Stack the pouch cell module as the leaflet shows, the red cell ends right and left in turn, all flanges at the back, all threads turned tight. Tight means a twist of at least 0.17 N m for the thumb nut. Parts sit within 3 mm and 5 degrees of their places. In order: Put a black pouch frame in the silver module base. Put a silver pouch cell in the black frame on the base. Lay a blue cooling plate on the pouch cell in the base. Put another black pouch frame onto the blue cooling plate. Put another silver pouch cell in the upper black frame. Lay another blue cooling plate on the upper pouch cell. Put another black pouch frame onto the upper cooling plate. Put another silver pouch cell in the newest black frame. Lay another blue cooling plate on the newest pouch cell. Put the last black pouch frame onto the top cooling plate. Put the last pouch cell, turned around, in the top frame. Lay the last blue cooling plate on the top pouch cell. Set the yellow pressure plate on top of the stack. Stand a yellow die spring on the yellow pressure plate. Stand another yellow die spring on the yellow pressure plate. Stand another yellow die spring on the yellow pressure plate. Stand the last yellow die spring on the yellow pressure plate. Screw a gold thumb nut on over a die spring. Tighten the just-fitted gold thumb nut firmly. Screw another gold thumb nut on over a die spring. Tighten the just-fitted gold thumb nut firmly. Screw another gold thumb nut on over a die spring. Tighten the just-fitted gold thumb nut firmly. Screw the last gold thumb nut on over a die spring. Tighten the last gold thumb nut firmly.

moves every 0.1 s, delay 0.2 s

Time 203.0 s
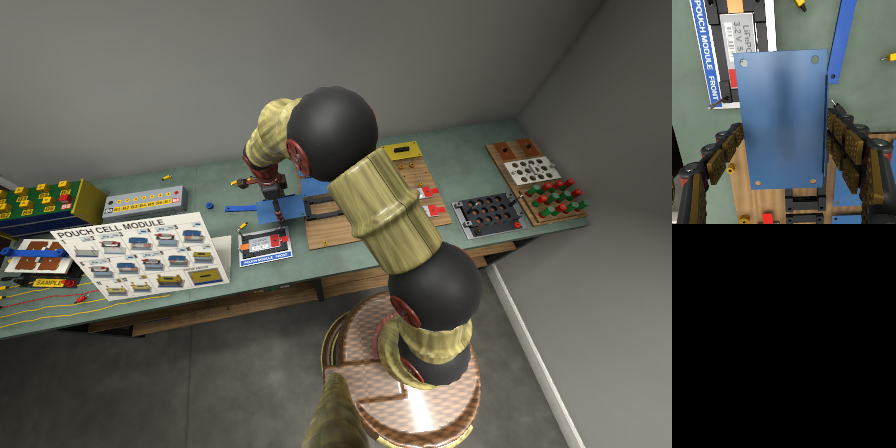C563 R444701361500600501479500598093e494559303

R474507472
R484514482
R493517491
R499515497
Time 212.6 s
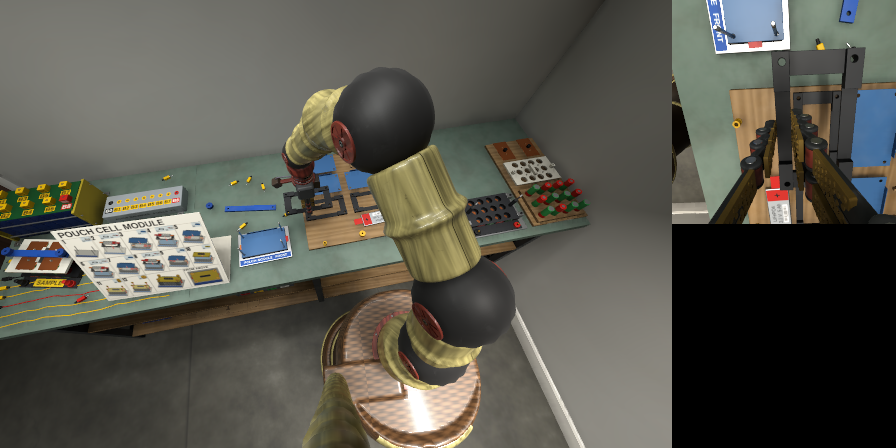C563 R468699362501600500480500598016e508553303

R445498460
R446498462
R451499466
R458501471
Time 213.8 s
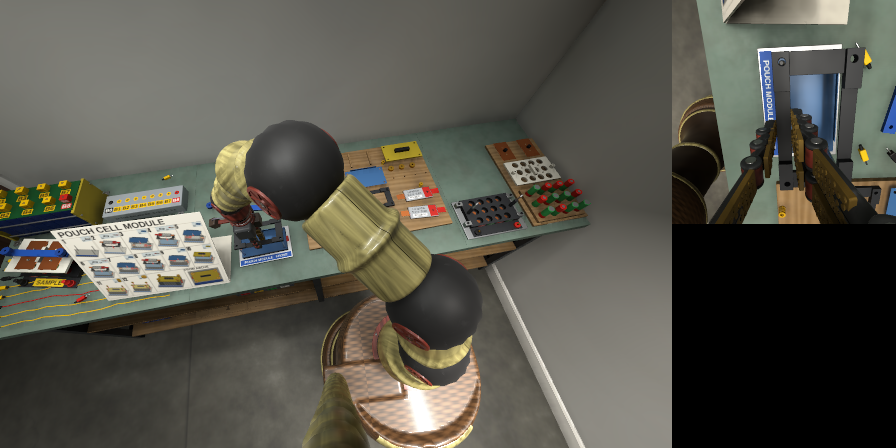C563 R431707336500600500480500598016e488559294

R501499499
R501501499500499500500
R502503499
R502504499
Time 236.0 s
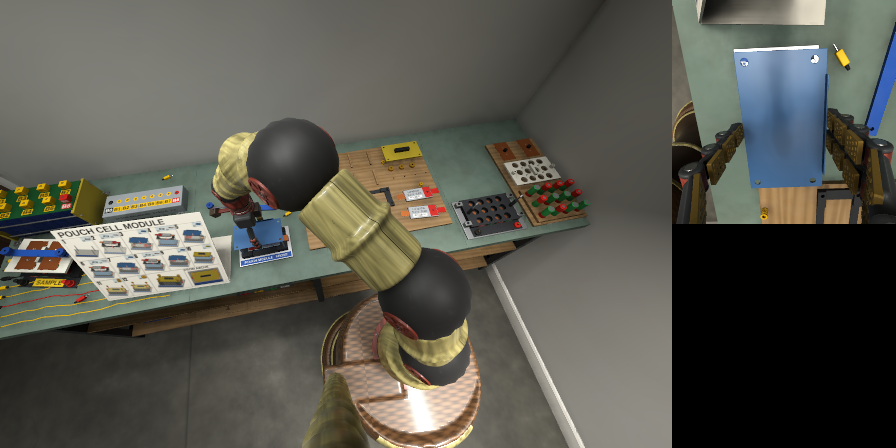C563 R429708346500600500479500598093e486563299

R501498499
hold
R502500499
R502502500
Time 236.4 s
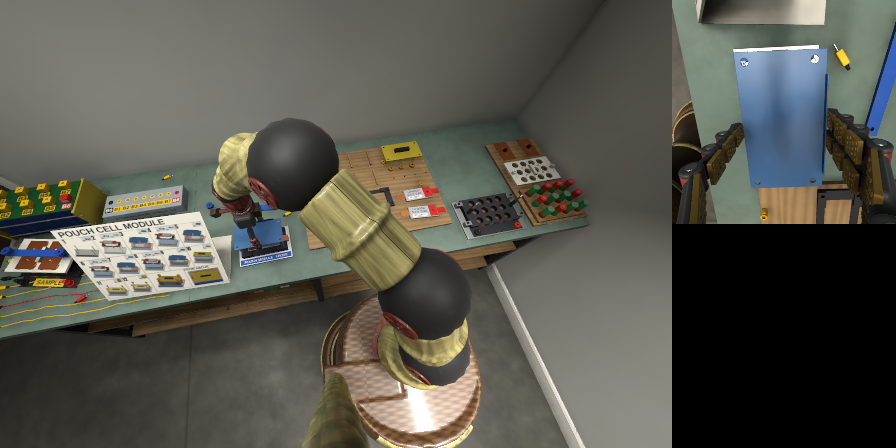C563 R429708346500600500479500598093e486563299

R502504500
R501504500
R502503499
R502502499
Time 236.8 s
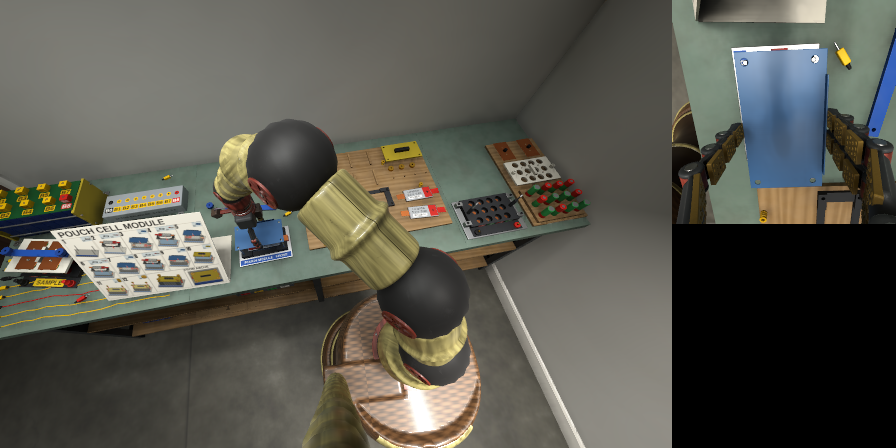C563 R429710346500600500479500598093e486565300

R501501499
hold
R501498499
hold
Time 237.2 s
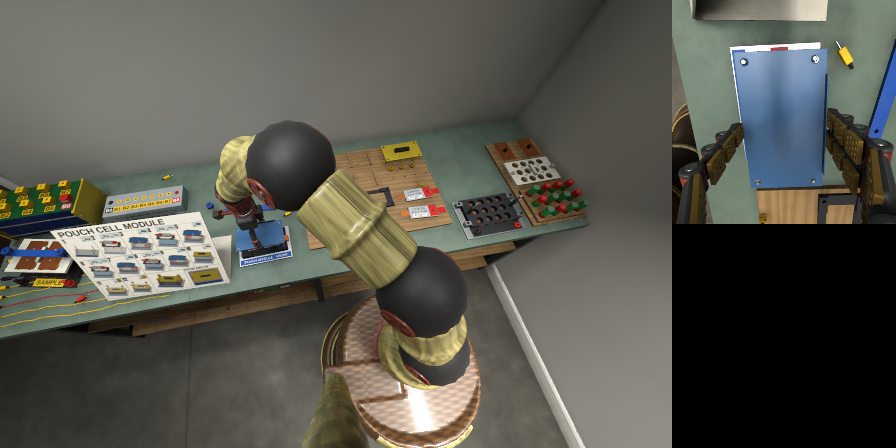C563 R430712346500600500479500598093e485565300

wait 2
R501504499
R501511499
R501518499
R501520499
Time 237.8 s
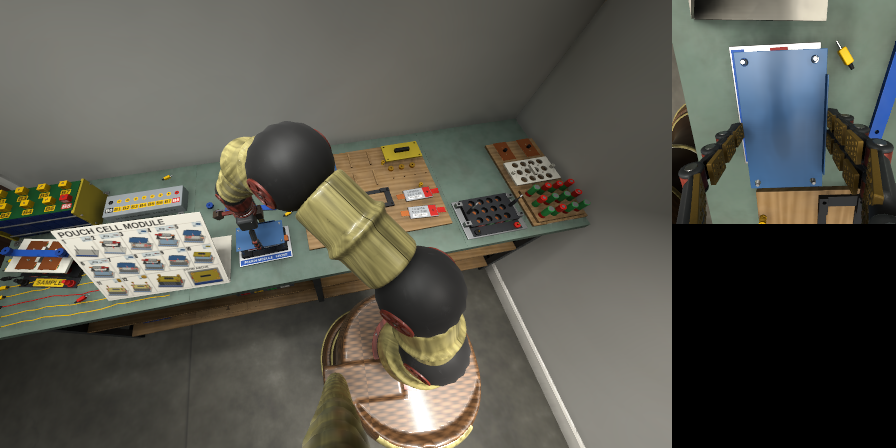C563 R430714346500600500479500598093e484567301

R501518499
R501514499
R501509499
R501507499
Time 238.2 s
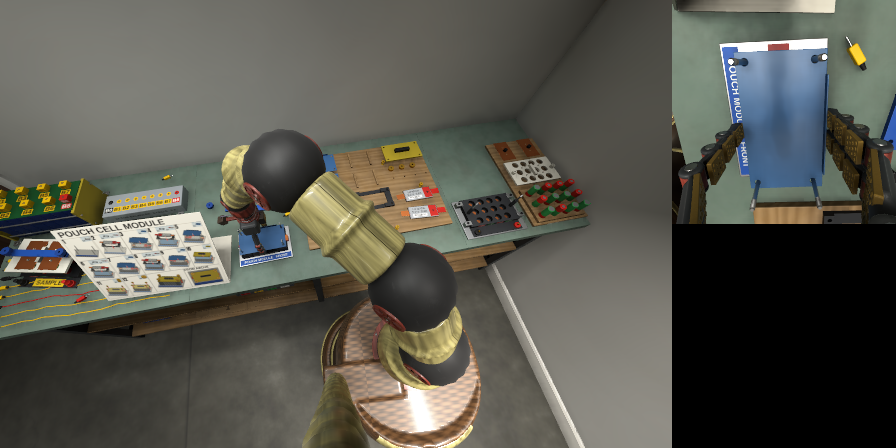C563 R430722346500600500479500598093e482572303

R501504499
R502501499500499500510
R501498500500499500508
R501498499500500500500
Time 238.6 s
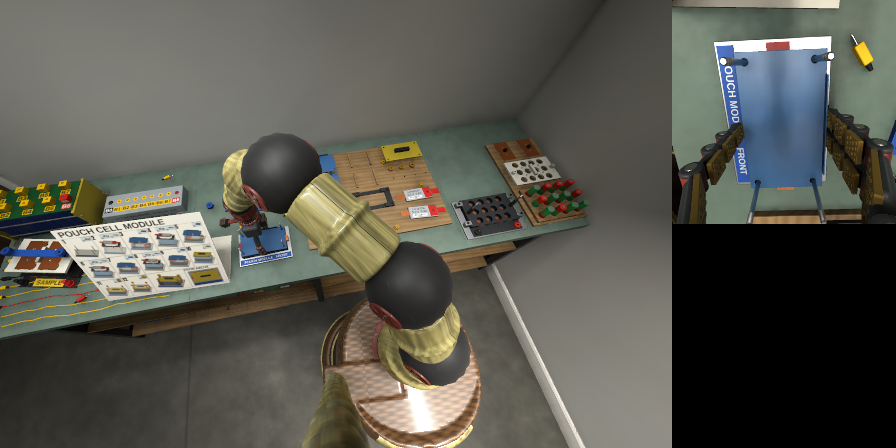C563 R430725346500600500479500598093e481573304

R501498499
hold
hold
hold
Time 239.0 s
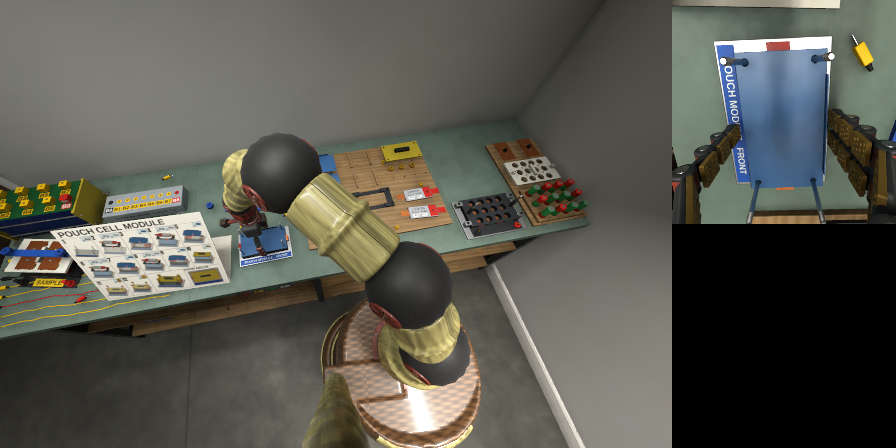C563 R430725346500600500479500598102e480574304

hold
R501490499
R501481499
R501467500
R502459499
R504451501
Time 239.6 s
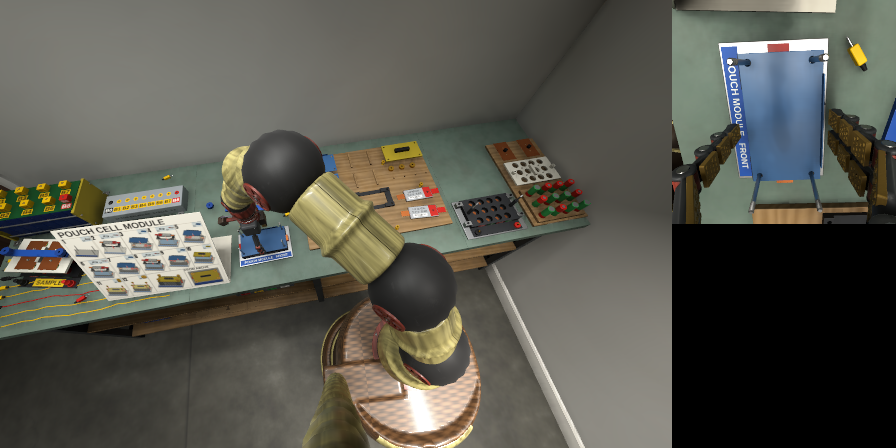C563 R430719346500600500479500598102e483569302

R510453503500500500460
R520464510500500500460
R533478516500500499460
R548490523
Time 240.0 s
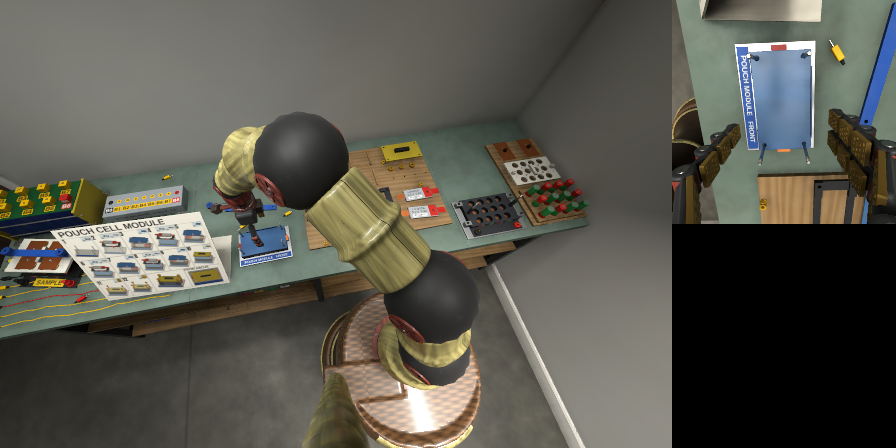C563 R434701348499600501479499598102e492558298

R557496528500501499460
R562498530500501500460
R563500530500501500460
R563505529500500499460
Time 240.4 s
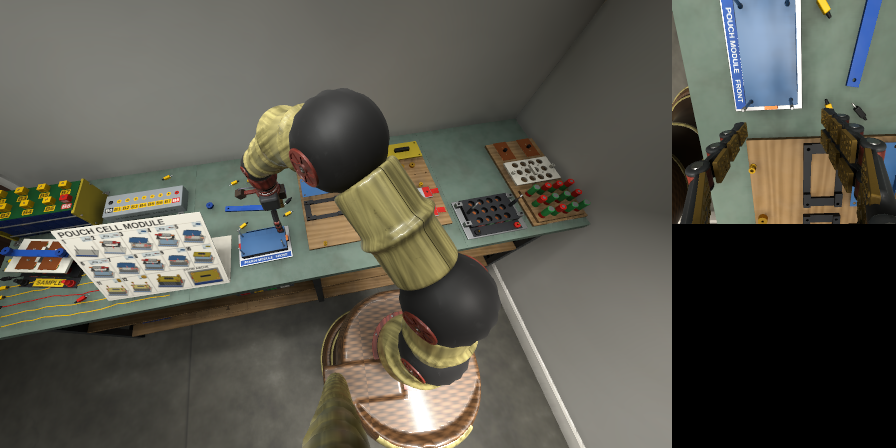C563 R455699359499600500479500598078e503554302

R560514528501500499460
R552527525501500499465
R542537520
R531540514
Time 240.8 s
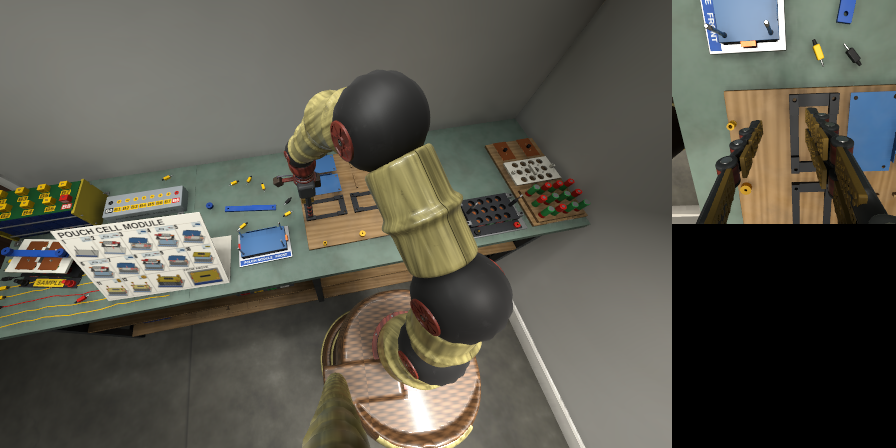C563 R479705371499600500480500598042e512556310

R522537509
R513528505
R506519501
R502509500501501500500
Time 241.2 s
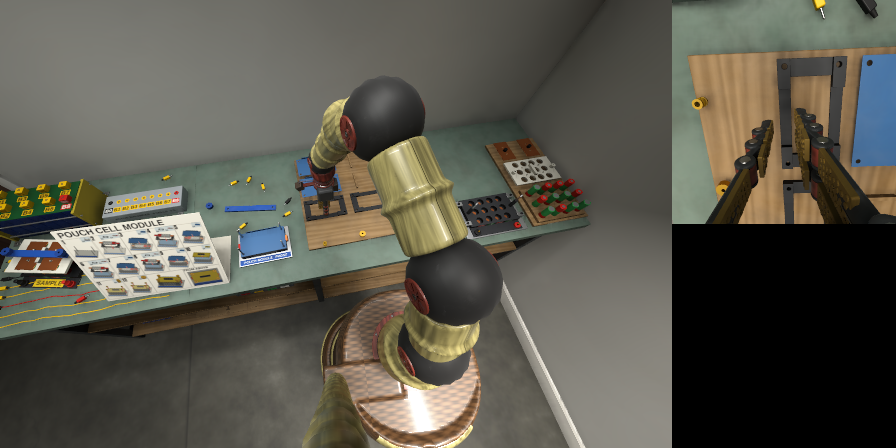C563 R489720375500600499480501598025e514565319

hold
hold
hold
R500505499
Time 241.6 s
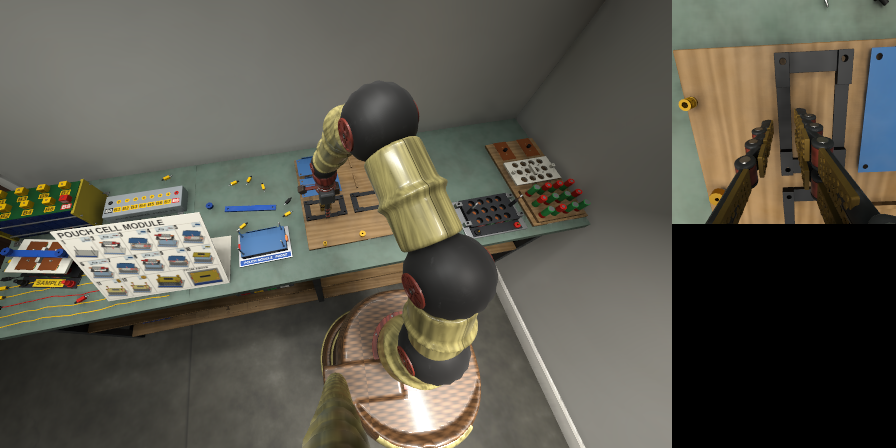C563 R489723375500600500481500598025e513567321

R500511500
R501514499
R501512500
R501507499
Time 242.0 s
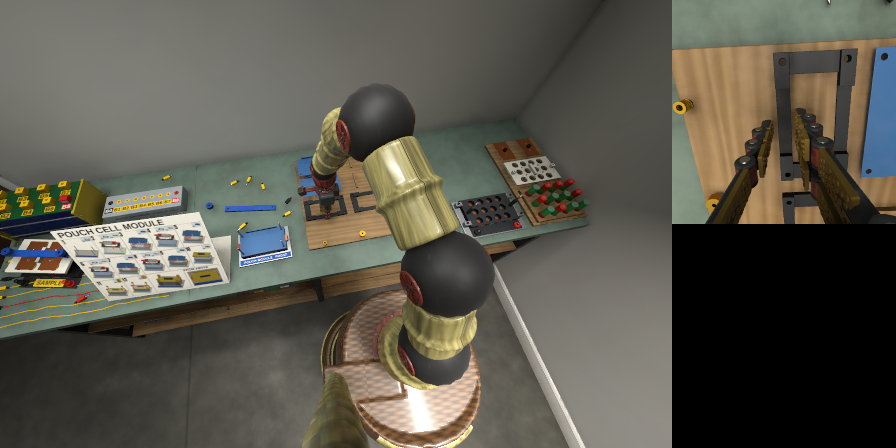C563 R489727375500600500481500598025e512570323

hold
R501499498500500500484
hold
hold
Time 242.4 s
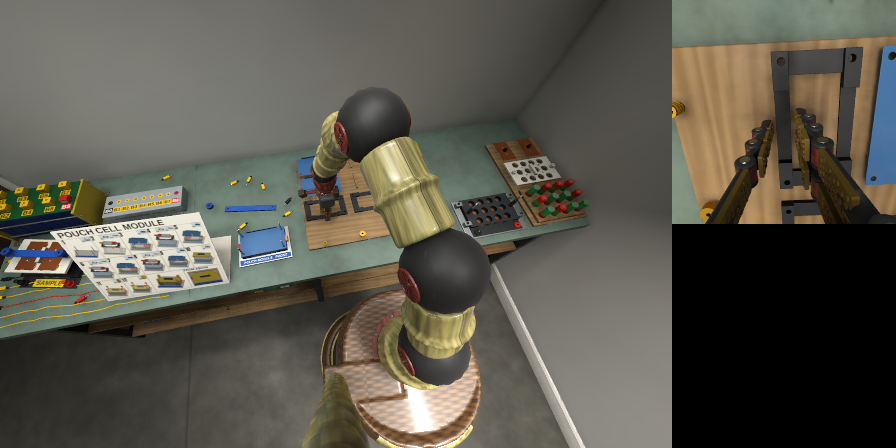C563 R489729375500600500481500598025e512571324

hold
hold
hold
hold
hold
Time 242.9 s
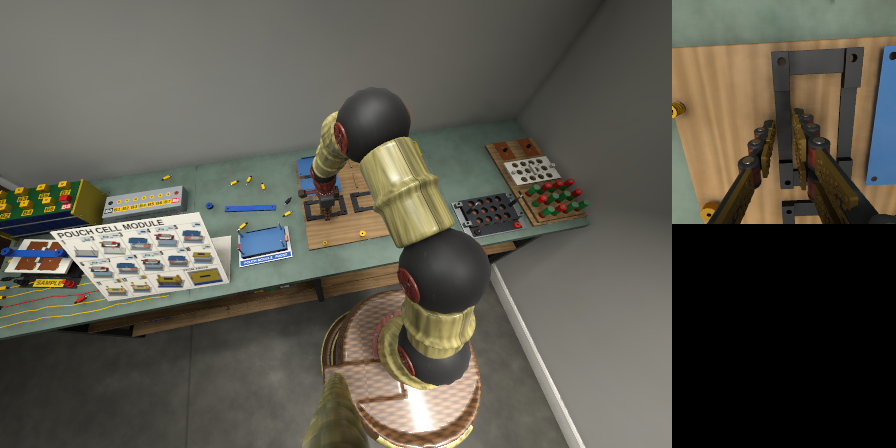C563 R489729375500600500481500598017e512571324

hold
hold
hold
hold
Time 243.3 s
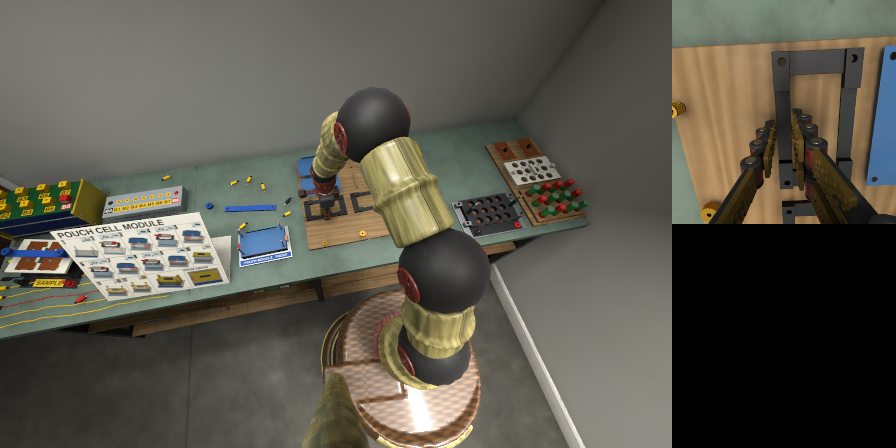C563 R489729375500600500481500598017e512571324

R501490500
R501481500
R501467499
R501458498
R497449497
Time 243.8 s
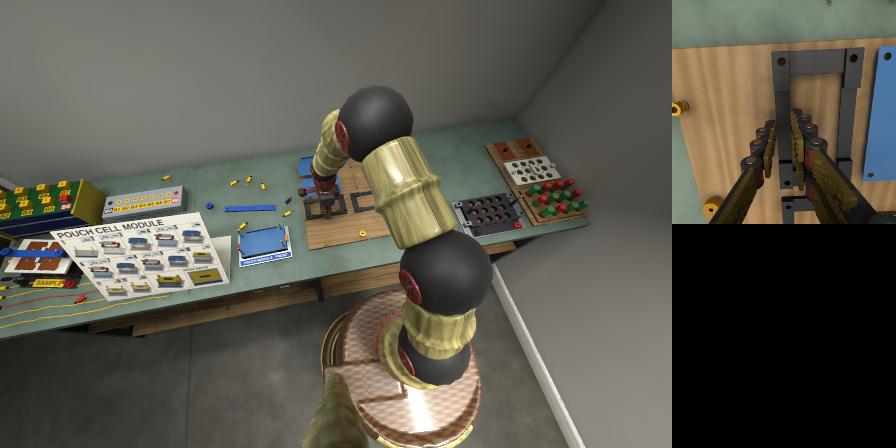C563 R489725375500600500481500598016e513567320

R491447493
R480456485
R467468478500499500500
R455484469
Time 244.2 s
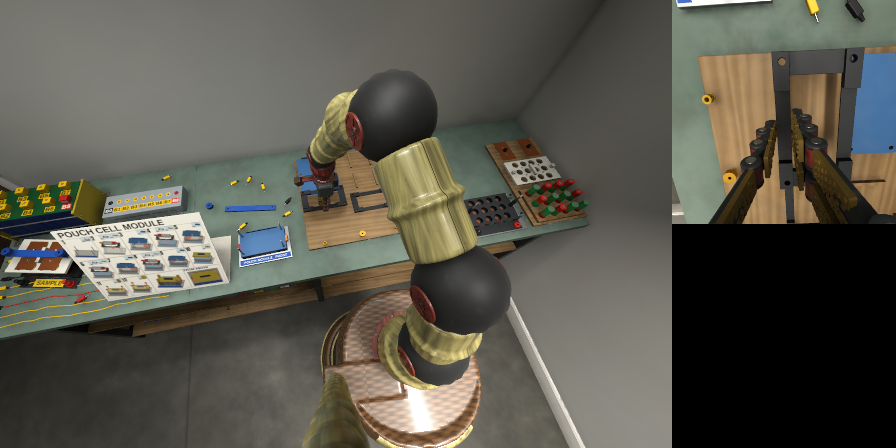C563 R486705373500600501481499598016e515555309

R447493463
R444497460
R443497460
R443498460
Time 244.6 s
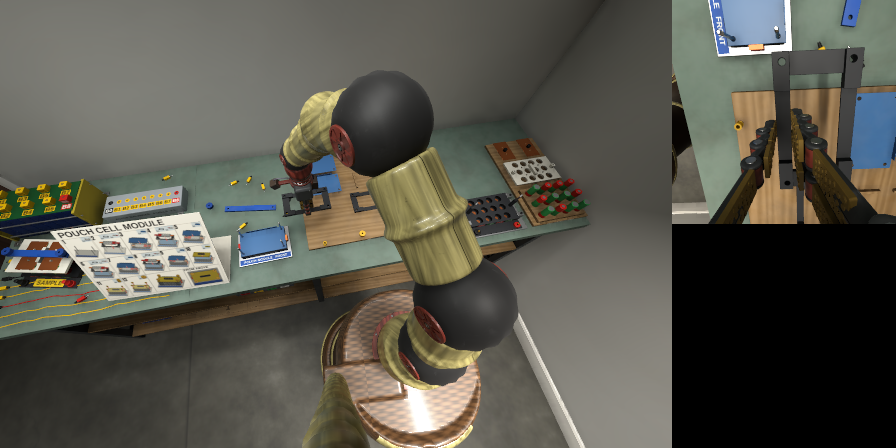C563 R467699361501600501480499598016e507553301

R444499460
R449499463499499501500
R457501468
R469507477
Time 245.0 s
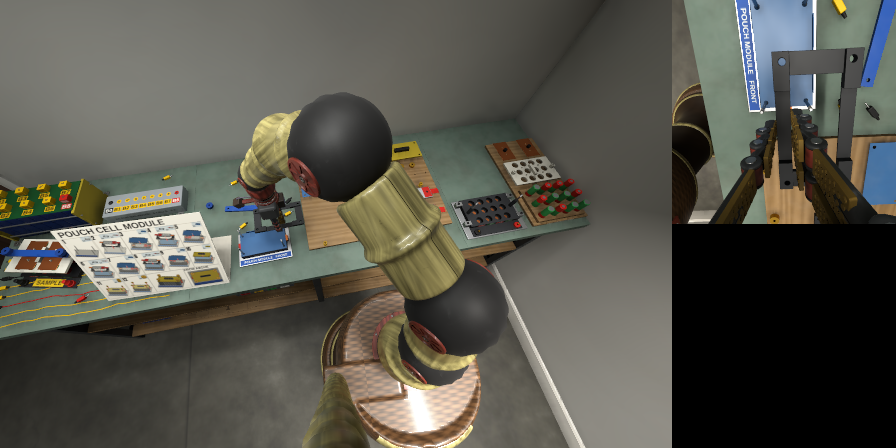C563 R444699345501600501480499598016e496554294

R481514485
R491516493
R498515498
R501509499
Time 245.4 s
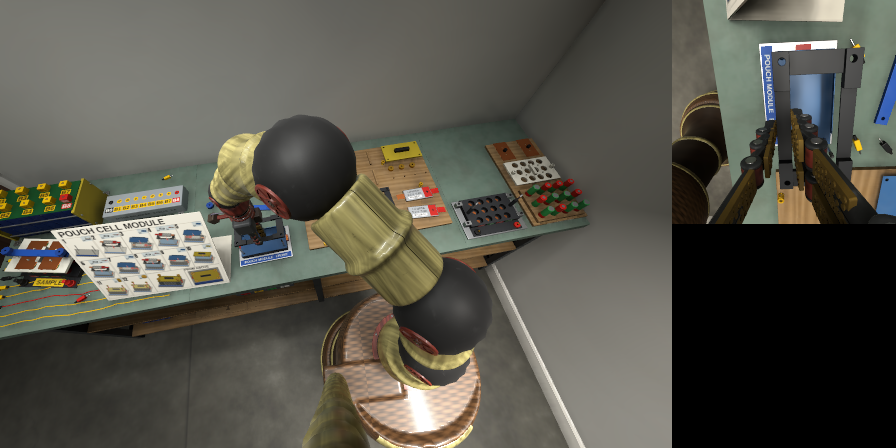C563 R432703337501600500479500598016e489558293

hold
hold
hold
hold
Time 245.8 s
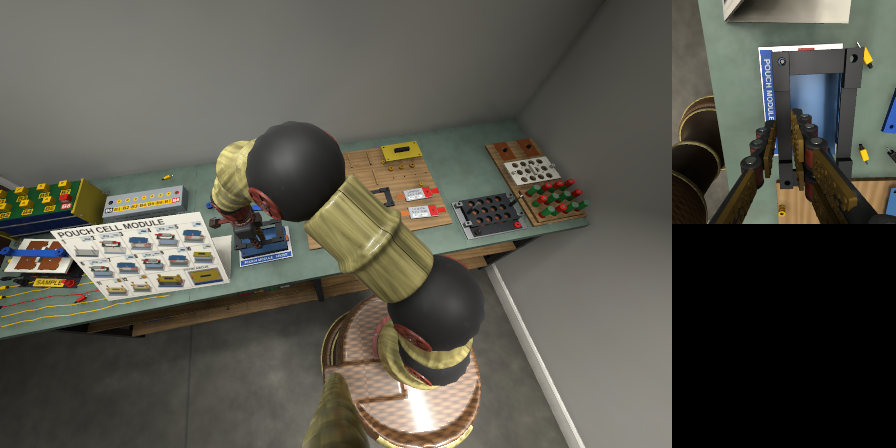C563 R431707336500600500479500598016e488560294

R501500500
R501502500
R501504499
R501504499
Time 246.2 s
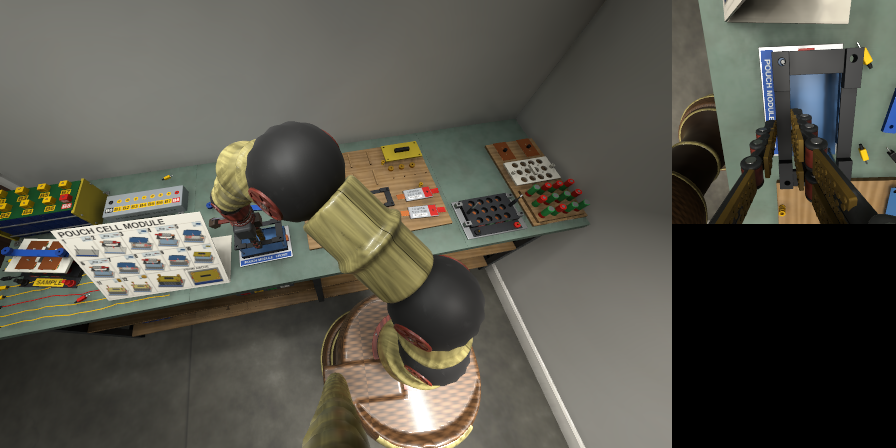C563 R431707336500600500479500598016e488560294

R501503499
R501503499
hold
hold
